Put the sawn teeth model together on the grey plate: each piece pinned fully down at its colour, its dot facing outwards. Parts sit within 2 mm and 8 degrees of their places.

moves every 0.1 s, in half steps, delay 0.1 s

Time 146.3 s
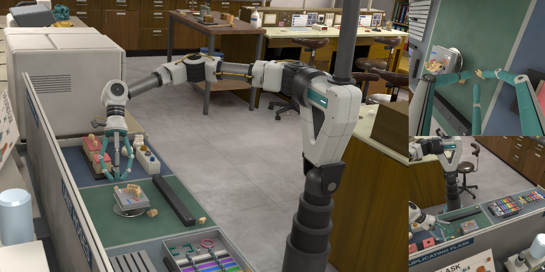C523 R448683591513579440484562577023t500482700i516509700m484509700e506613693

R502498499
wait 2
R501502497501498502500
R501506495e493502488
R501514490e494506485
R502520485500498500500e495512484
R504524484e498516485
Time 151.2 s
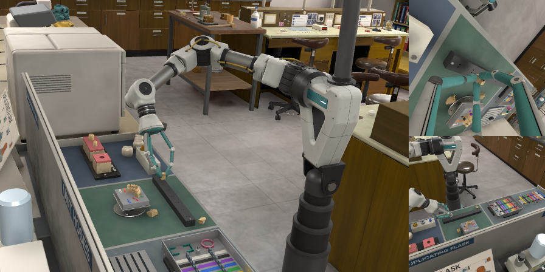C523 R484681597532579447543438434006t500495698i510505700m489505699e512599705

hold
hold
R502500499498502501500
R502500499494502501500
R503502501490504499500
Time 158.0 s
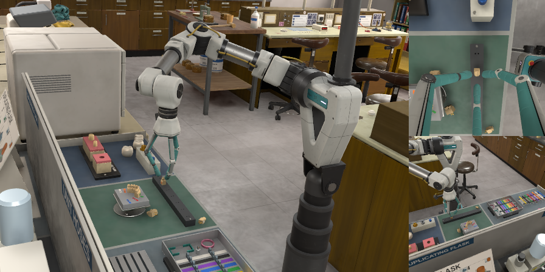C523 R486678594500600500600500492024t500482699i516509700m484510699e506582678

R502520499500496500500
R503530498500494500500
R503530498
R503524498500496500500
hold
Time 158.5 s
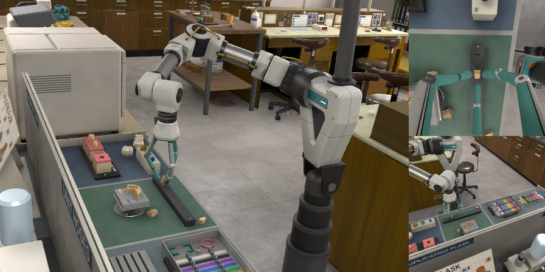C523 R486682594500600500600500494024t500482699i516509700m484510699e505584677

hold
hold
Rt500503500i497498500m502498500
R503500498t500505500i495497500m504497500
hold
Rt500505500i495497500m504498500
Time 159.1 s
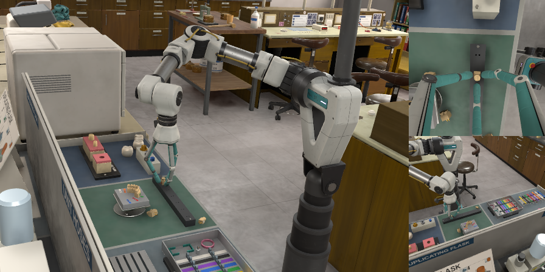C523 R486684594500600500600500495021t500483699i515509700m485509699e505585677

Rt500501500i499499500m504498500
Rt500499500m504498500
Rt500499500m504498500
Rm504498500
Rm504498500
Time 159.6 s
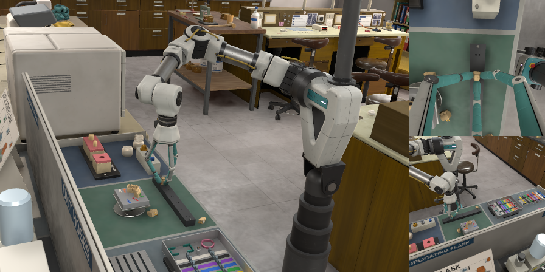C523 R486685594500600500600500495013t500485700i512507700m492505699e505585677

Rm504498500
Rt500503499i496498498m502499499
Rt500507498i491495497m506497497
Rt500509497i489493496m508495496
Rm508495496
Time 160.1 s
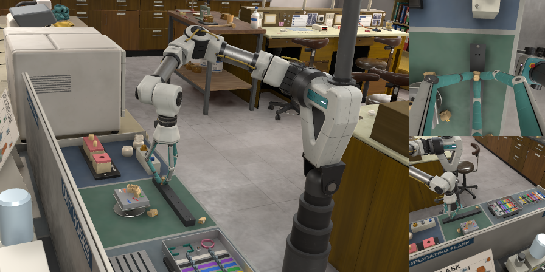C523 R486685594500600500600500495008t500486700i511507700m496503699e505585677

Rm508495496
Ri490493496
R503498501i490492496
Rt500508497
hold
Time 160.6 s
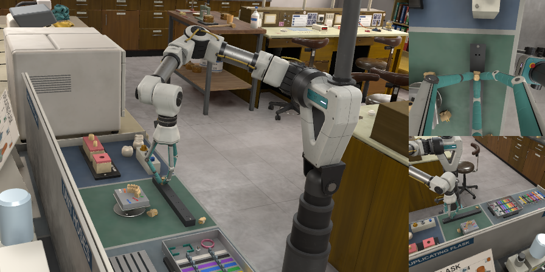C523 R486685594500600500600500495006t500487699i510507699m497502698e505585677

R502498499
hold
hold
R503490498t500509497i489491495m509495496
R503478498
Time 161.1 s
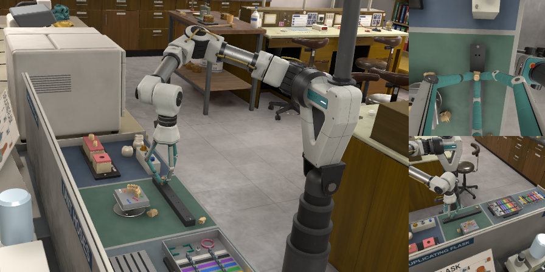C523 R486685594500600500600500495006t500487699i510507699m497502698e505585677

R503456498
R502436499
R499422494500506500500i489490495m510495496
R492420491502516499500t500510497i488490495
R482432481502536499500e507468480
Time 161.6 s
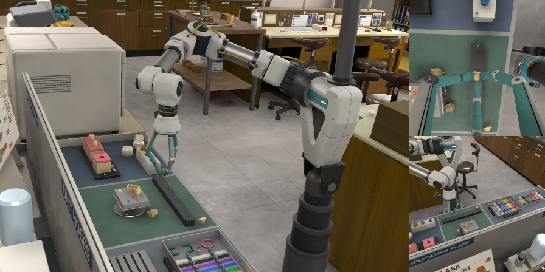C523 R486675594500600499600500494006t500487699i510506699m497502698e506582678

R471450471502554499500
R456470457502576499500i487490494
R445484447502594499500
R438494439502608496500
R434496435503614498500
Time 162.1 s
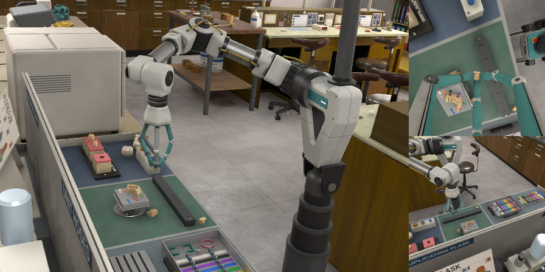C523 R478667587501600501587499451006t500487699i509506699m497502698e506577670

R432498436503618498500
R431498434503618501500
R432498436503618501500
R436498438504612500500
R441496444504600500500
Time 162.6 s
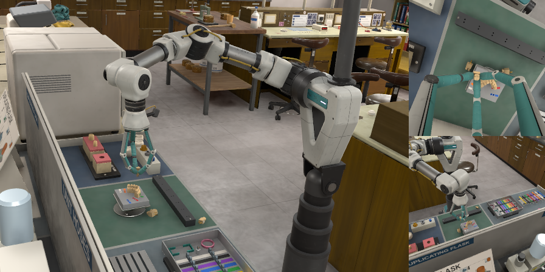C523 R464667574504600501525500403006t500487699i509506699m497502698e505580652

R454498453504586500500
R465506465503564501500
R480516477501544502500
R488524488501524502500i488489494m510494496
R497526495
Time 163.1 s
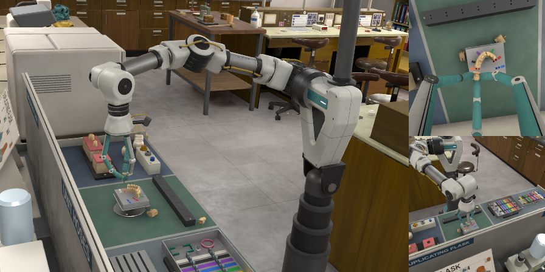C523 R456669566505600501475503403006t500487699i509506699m497502698e506586637

R501520497
hold
hold
hold
hold
R503500501
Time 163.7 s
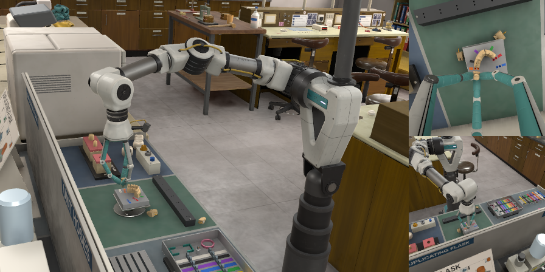C523 R455672566505600501472503404006t500487699i510506699m497502698e506588636

R504502500501498497500
R504508500500496493500
R506512499503496489500
R506514499503496489500
R506510499502496492500
R504506500
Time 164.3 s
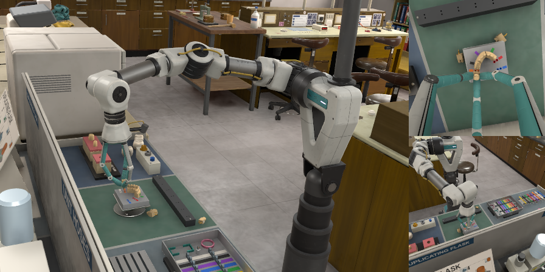C523 R456674566509600502474504404006t500487699i510506699m497502698e506592633

R504506500
R504508500
R503510498501500502500
R504512500
R503512501
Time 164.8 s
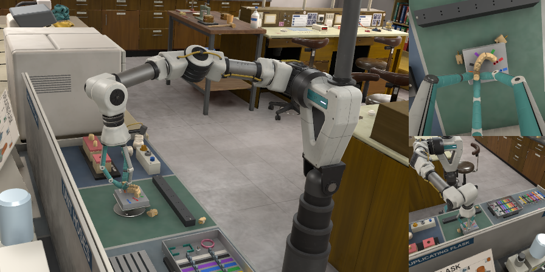C523 R456675566512599503475506403006t500487699i510506699m497502698e506594632

hold
Rt500511496i487488494m508495496
hold
hold
hold
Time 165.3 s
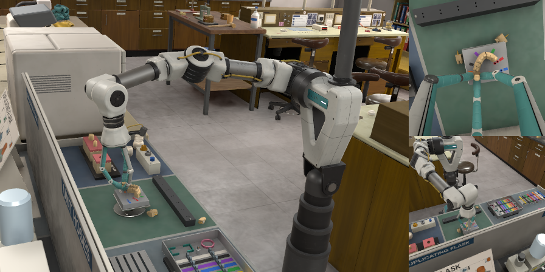C523 R456676566511599503475506403005t500488699i510506699m498502698e506594632

R505508501499500503500t500515495i482485491m513492494
R506510503496500505500i481484491m514491494
R506516506492498507500t500516495e492488533
R507522508489498509500
R506522506492498510500
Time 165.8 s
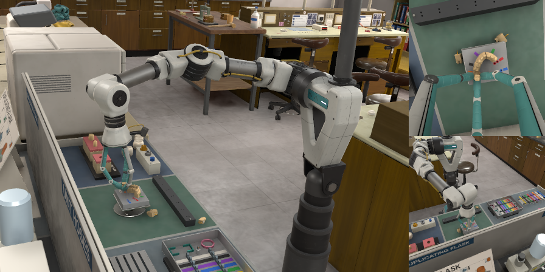C523 R456677566509600501475503403004t500488698i510506699m499501698e505593634

R508520505492498507500
R506512503496500505500i482482490
R505506501
R505500501
R504496500t500511496i486486493m509494496
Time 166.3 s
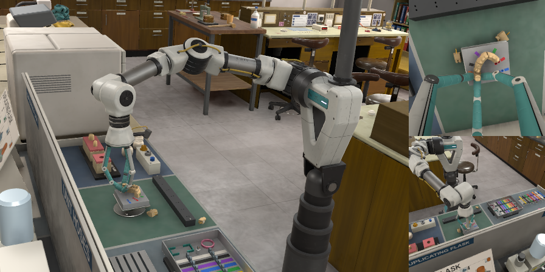C523 R456678566505600496476497403004t500489698i509507699m499501697e505589641

Rt500504499i495495498m503498499
R504496500t500499500i501500500m500501500
R504494500t500499500i501501500m499501500
Rt500498500i501501500m498501500
R504488500501500502500t500498500i502501500m498501500
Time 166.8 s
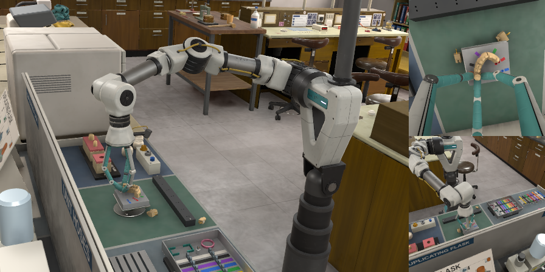C523 R456678566505600496476497403007t500487699i511509699m498502698e505589641

R505482497502500503500t500497500i503501500m497501500
R505470497503500505500t500499500
R505462497506502506500t500501501i498497500m499499501
R506462499507502508500t500503501i497496500m501499501
R507470500t500503501
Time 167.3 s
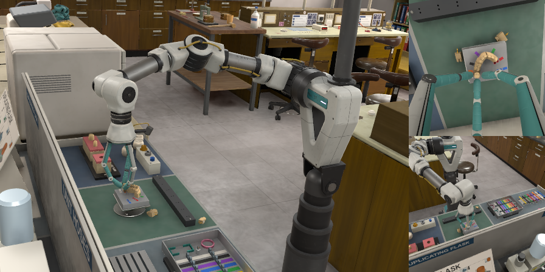C523 R456674566502600497476498403013t500485699i513510699m495503698e505586641

R511482503t500505500i496497500m503498501
R512492505t500505500i496497500
R510498506t500506500i496497500
R509500504t500505500i496497500
Rt500506500i495497500
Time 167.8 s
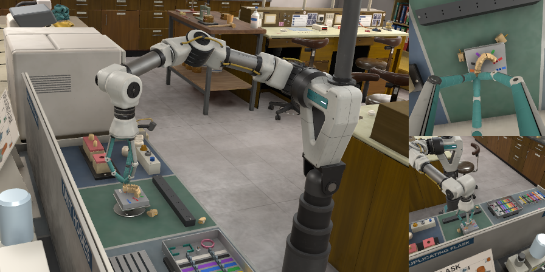C523 R457671567500600500475500403002t500491700i508504700m497502700e506583641

R505502501i495497499m501499499
R503506501t500506498i493497497m507496497
R503512501t500506497i493497497
R503518501t500506497i493496497
R503522501m510493497
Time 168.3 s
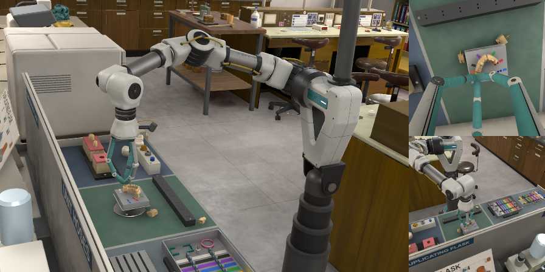C523 R458672567500600500475500403000t500494700i506503700m496503701e506583642

R503528501
R502534503m510494497
R502536503i493497498
R501536506
Rm508494497
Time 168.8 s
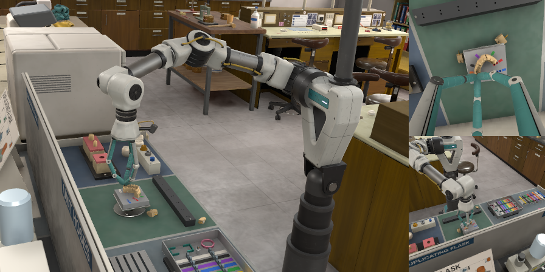C523 R458673567499600499475499403000t500494700i507502699m497503700e506584642

hold
Rt500505498m508495498
hold
hold
hold
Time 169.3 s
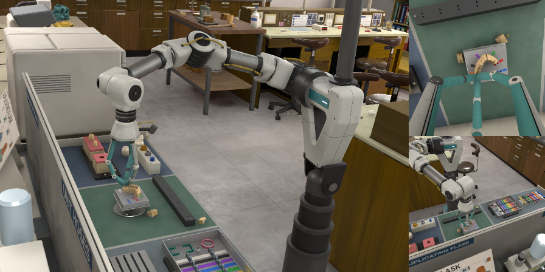C523 R458673567499600498475498403000t500494700i506502698m497502699e505584642

Rt500505498
Rm508496498
hold
R504524502
R505518501
R504508500t500504498
R504494500
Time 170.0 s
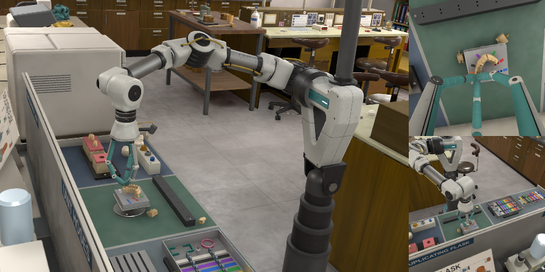C523 R458673567500600499475499403000t500494699i506502698m497502700e505584642

R509478499503496501500t500503498i495498499m506498498
R515464498499488503500t500496500i501502500m498502499
R527460495494474506500t500489500i508505500m489507499
R541470494491456508500t500487501i510507500m486509500
R558486491487434513500m489506500
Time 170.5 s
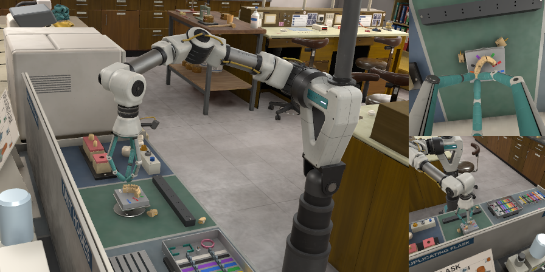C523 R460669567498600498483498402011t500486699i510505699m491506699e506581643

R574496491485414518500t500497500
R586496489483398526500m499500500
R596496490483388531500e504478581
R600498488486384536500m501499500e505484576
R601500487489384541500m501499500e506486566
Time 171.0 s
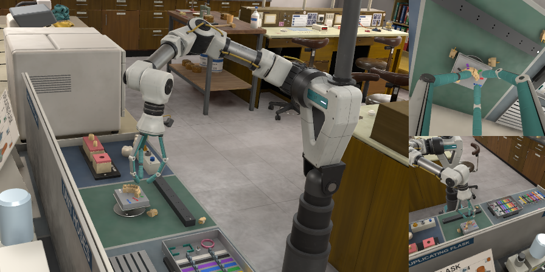C523 R474668564488598483545490411026t500481699i516509699m483511700e506576658

R600500485493384546500t500501500i499500500e506492557
R602500484495386550500e508488549
R601502487497388553500m500499500e510486536
R600502485500390558500
R600502485503392563500
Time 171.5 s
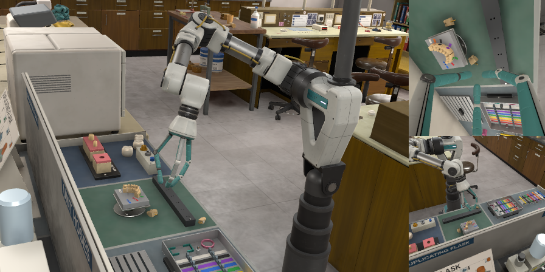C523 R492668560477591465595513470024t500482699i516509699m484509699e508572668

R600502485505396567500
R600502485508400569500
R599502486511404573500e517460466
R592506487512414572500e515464451
R580514490511426566500e511476447
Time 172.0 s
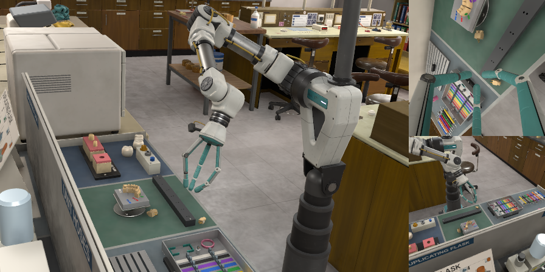C523 R511668557467579448575555536024t500482699i516509699m484509699e511565667

R562528491510444552500e500500444
R544546492506460538500e488524449
R529562494504476523500e478546455
R516570495e472560465
R508564498e474558476
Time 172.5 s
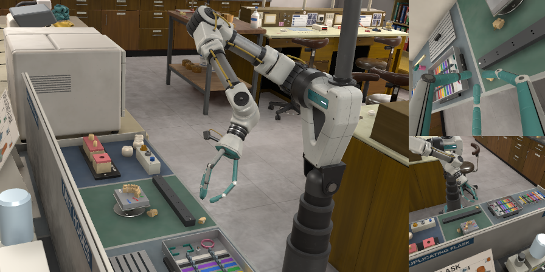C523 R521675555463571440539570559024t500482699i516509699m484509699e511565656

R504550500e480548486
R504532500e487532494
Re493518500
hold
R502500499
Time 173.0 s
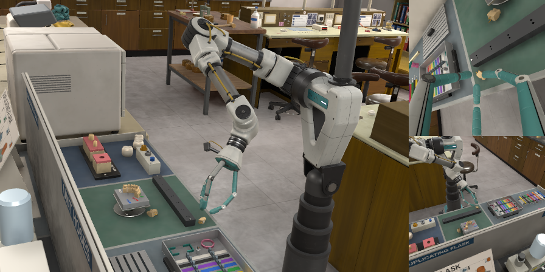C523 R521684555462571440538571560024t500482699i516509699m484509699e507574652

hold
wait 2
R501502497
R500504496
R497512490500498500500
R495518487
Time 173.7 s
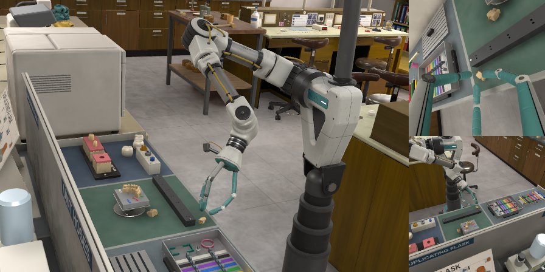C523 R521684554462571440538571560024t500482699i516509699m484509699e507575652

R491522485500496500500
R491524485e495518491
R494518485
R496514489
hold
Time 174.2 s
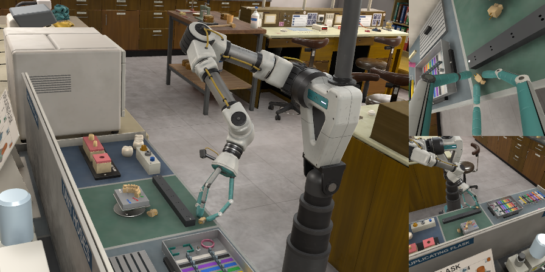C523 R519688552464571440537571561024t500482699i516509699m484509699e506578650

hold
hold
Rt500502500i498499500m502499500
Rt500504500i496498500m504498500
Ri496498500m504498500
R503500498t500504500i496498500m504498500
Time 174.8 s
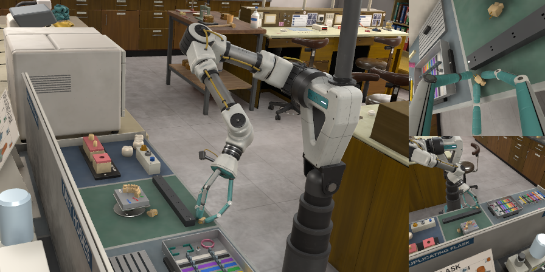C523 R519689551464571439537571561018t500484699i513508699m486508699e506579649

Rt500504500i496497500m504498500
Rt500504500i500499500m501500500
Rt500504501i501500500
Rt500504501
Rt500505500i500501500
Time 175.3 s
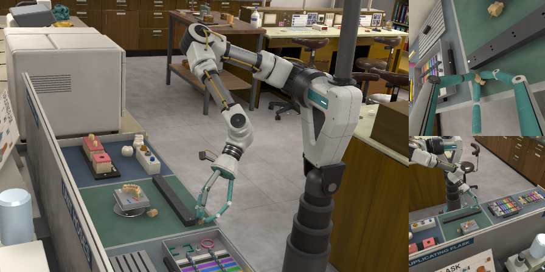C523 R519690551464571439537571561012t500490700i513506700m488507700e506579649

Rt500506500
Rt500503498i495498498m505497498
Rt500506497i490495496m510494496
Rt500508495i485492494m515492494
hold
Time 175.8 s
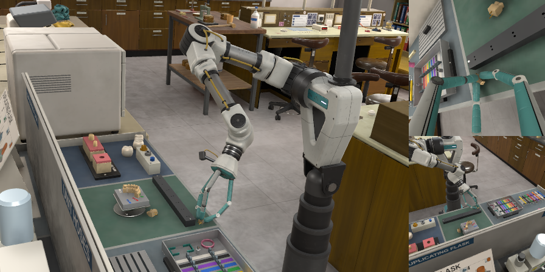C523 R519690551464571439537571561005t500497698i511505699m489505699e506579649

Rt500506498
Rt500504499i486494495m514494495
hold
Ri486495495
hold
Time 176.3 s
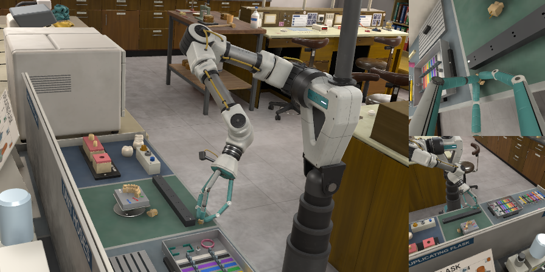C523 R519690551464571439537571561003t500499697i511504699m490504699e506579649

hold
R502490499
R503480501m515495495
R499462503498504497500e507470524
R497450506496508489500e510460541
R488450512491518473500e507464568
